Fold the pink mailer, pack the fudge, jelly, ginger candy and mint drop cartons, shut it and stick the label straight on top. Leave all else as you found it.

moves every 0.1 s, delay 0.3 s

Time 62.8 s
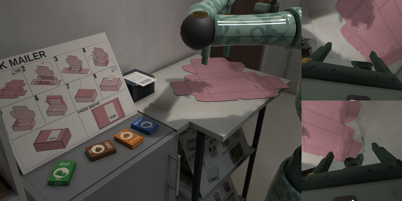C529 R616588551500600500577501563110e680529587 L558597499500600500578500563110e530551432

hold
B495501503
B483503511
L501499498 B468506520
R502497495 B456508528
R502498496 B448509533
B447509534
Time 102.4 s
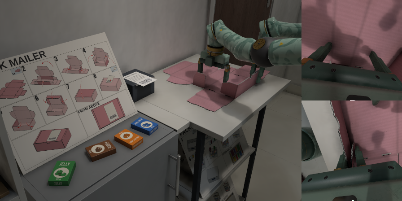C529 R607631525483597483428500569011e686588555 L565635530500600500573500431110e588576461

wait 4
R500501501
hold
hold
hold
R502501505500499500534
R504501510
R504500515
R502500518
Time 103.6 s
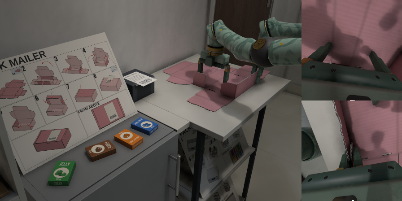C529 R607632525483597483428500569011e686588555 L565635530500600500573500431110e588576461

R500500515
R502500512
R512500514e514501503
R521500520500502499492e524500506
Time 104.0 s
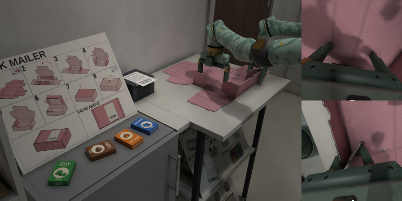C529 R609632531483597483427500568045e689587557 L565635530500600500573500432110e588576461

R515497524499513498500
R503495526499524496492
R495493525500529495500
R494493526501530494493
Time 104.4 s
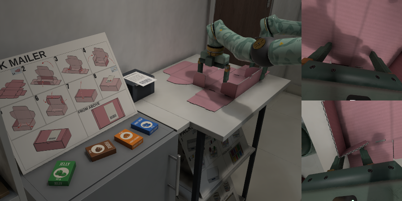C529 R614632537483597483428500569037e694587558 L565634530500600500573500432110e588576461

R494494526501530495500
R492495525501530495494
R490497524501530495500
R489498524501530495494
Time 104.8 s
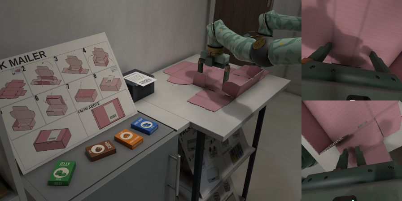C529 R614629548485598489460504591022e694582560 L565635530500600500573500432110e588576461

R488499524501530495500
R487500523501530495500
R486501523502530495500
R485502523502530494490
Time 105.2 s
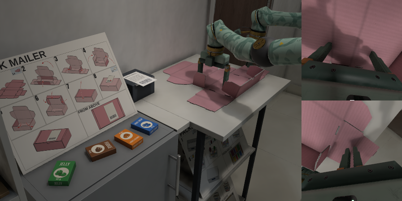C529 R610628559489599496504504600010e688578561 L565635530500600500573500432110e588576461

R485502522502530494500
R485503520502528495500
R489509512502517498500
R494516502
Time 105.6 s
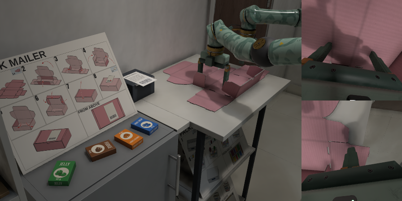C529 R604628568497600501547501588000e678574558 L565635530500600500573500432110e588576461

R497517498
R497513498500500500500
R495507495
R493502492
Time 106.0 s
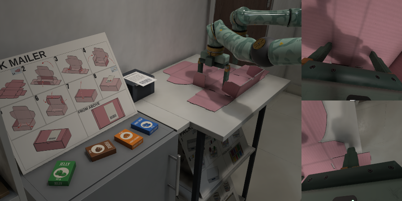C529 R600632573502600503569497572000e669572553 L565635530500600500573500432110e588576461

R494501494
hold
hold
R497498498
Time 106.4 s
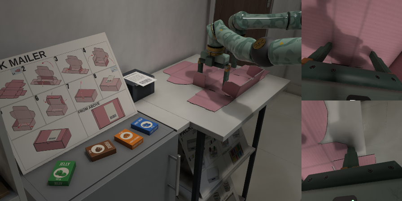C529 R598635572503600503569496572000e667574551 L565635530500600500573500432110e588576461

R498496499
R498491498
R497488497
R495484495
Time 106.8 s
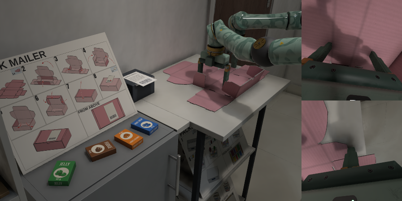C529 R598635572503600503569495572000e666574551 L565635530500600499573500432110e588576461

R493482493
R489481490498499502500
R486482487496500503500
R483485483495500505500
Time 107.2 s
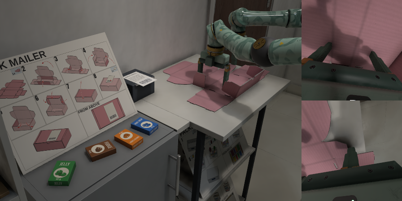C529 R598631571503600503569496572000e667572552 L565635530500600500573500432110e588576461

R481489481493500507500
R479496479491500509500 L501508499
R479502479490500510500
R481506480490500510500
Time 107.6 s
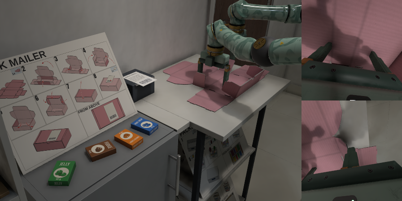C529 R594622567500600499569501573000e665568552 L565635530500600500573500432110e588576461

R482510481490499510500
R483515483489499510500
R485517486490500510500
R490516491492500508500
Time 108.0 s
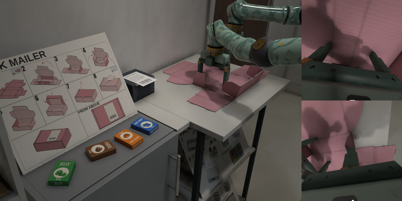C529 R585622558486598486568520571000e664571550 L565635530500600500573500432110e588576461

R495514494494500506500
R497511496
R498508498
hold
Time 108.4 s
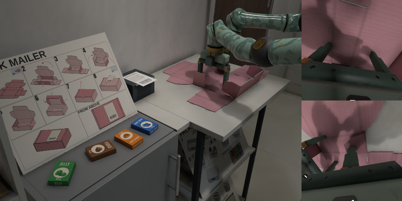C529 R579628552474592472563538567000e664577548 L565635530500600500573500432110e588576461

R500502500
hold
hold
R502490502
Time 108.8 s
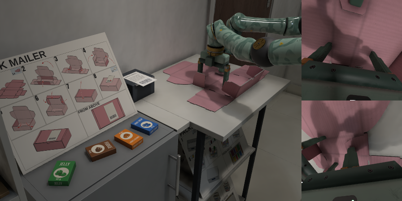C529 R579632551471591470562542566000e664579547 L565635530500600500573500432110e588576461

R504479505502500498500
R509471511507500493500
R512471516513500488500 L501507499
R511476522517500484500 L501500499
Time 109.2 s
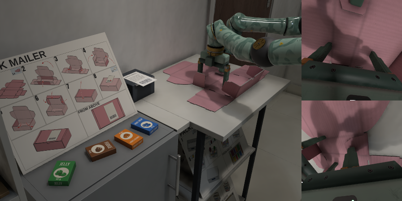C529 R579630551471591470562542566000e664579547 L565635530500600500573500432110e588576461

R507482526518500482526 L503493497500500500462
R501491520514500486500 L514490488
R497499509508500491500 L527491477
R496509503504500495500 L534496470
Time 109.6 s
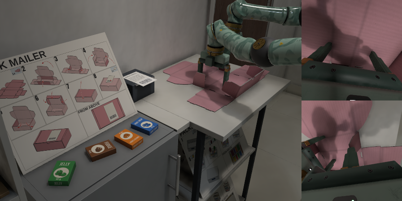C529 R583619557486598485567520571000e662569549 L565634530500600499573499432110e588576461

R498517501 L536500469
R499519500 L528506477
R500516500500500500486 L514511489
R499510499 L503513497
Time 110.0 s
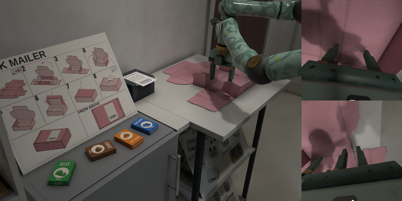C529 R583618563500600498568501573026e651563540 L574631522499600501573501432072e583588450

L500512500
L500509500
hold
hold
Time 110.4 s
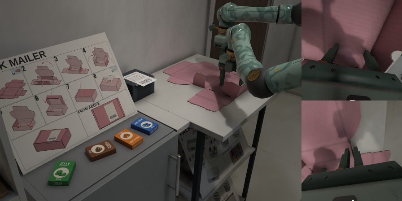C529 R582625563501600499568500573012e649565537 L581634516500600500573500432072e583594445

hold
hold
hold
hold
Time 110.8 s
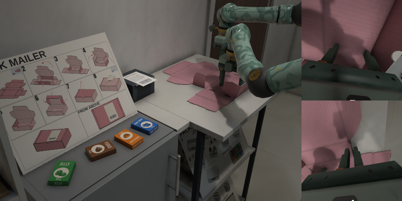C529 R582625562501600499568500573012e649565537 L581634516500600500573500432072e583594445

R498500501
hold
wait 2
R500501501500500500497
hold
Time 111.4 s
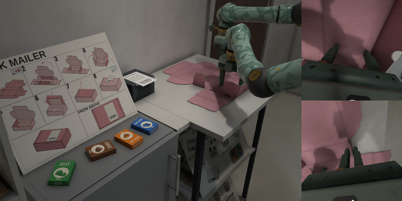C529 R582625562501600499568500573012e648565536 L581634516500600500573500432072e583594445

R500501501500500500497
hold
R499501501500500500497
hold
hold
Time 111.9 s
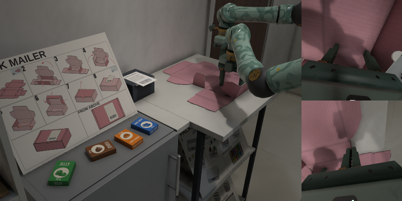C529 R582625562501600499568500573004e649565537 L581634516500600500573500432072e583594445

hold
R501498499
R504495497501500500507
R508492493
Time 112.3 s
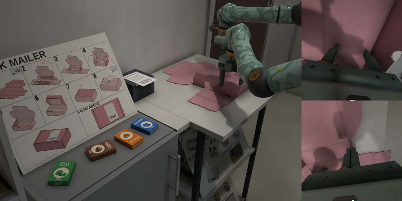C529 R582625562501600499568500573002e649565537 L581634516500600500573500432072e583594445

R512490489500500501500
R514491486502499503507
R516493484504499505500e531506526
R516497482505499506500
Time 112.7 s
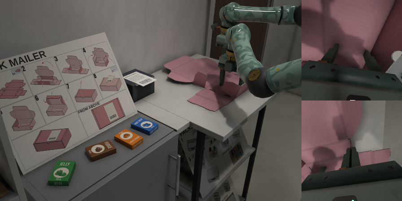C529 R583624561499600502569499573003e654567542 L582634516500600500573500431072e583594445

R517501481505499507500
R517506481506499508500
R517510482507499508500
R514514484506498507500
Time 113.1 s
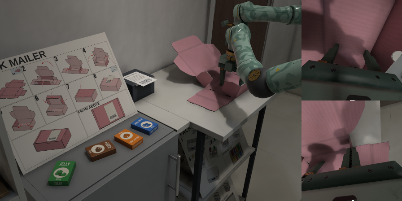C529 R590620556489599512569499572003e667570553 L582634516500600500572500431072e583594445

R511515487504498505500
R508515490503499503500
R505515492502499502500
R502517495
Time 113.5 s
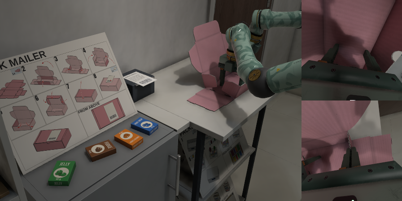C529 R597623550476594523569500572003e678574558 L582634516500600500572500431072e583594445

R500521498
R498523500499499499500
R497524502
R497522502
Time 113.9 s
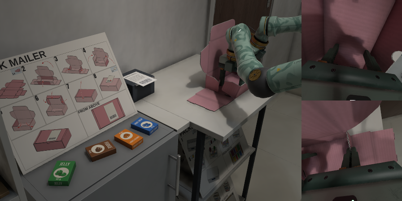C529 R599627547472592527569500572003e682578559 L582634516500600500572500431072e583594445

R498520502
R498515502
hold
hold
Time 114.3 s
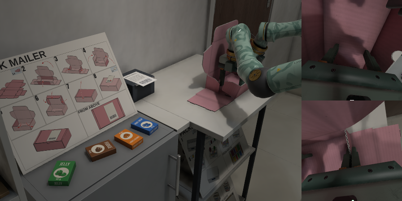C529 R599632547472592527569500572004e682581557 L582634516500600500573500432072e583594445

hold
R498510502498499497500 L500498499
R498510502496499496500 L499487499501498500488
R498509501495499495500 L498476499507488500500
R500509501495499494500 L498471497513477501487
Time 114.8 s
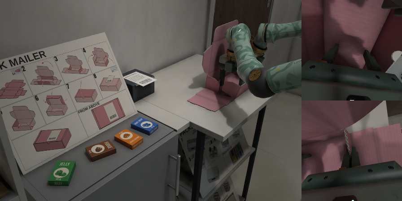C529 R599633547472592526569500572003e683582557 L582634516500600500573500432072e583594445

R499509501495500494500 L497471495516472501500
R499509501495500494500 L495472495516472500493
R499509502495500494500 L494477495516472499500
R499509502495500495500 L493482495516471500496e497510479
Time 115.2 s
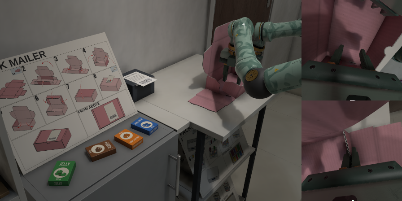C529 R599633547477595521568500573003e681581557 L581626515498600510584507445046e578594441

L491489494516471500500
L490493494516472500500
R499508502499500498500 L489496493516472501500
L488497492516472501496
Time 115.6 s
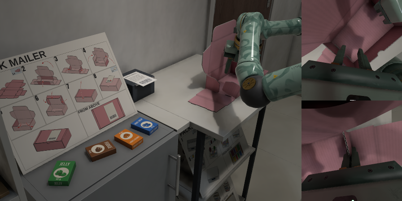C529 R599634547483597515568500573003e679580556 L579615512489594531598516488035e574596431

L487499491516472501500
L487500491516472500500
L487501490516472501500
L488502491516473501500
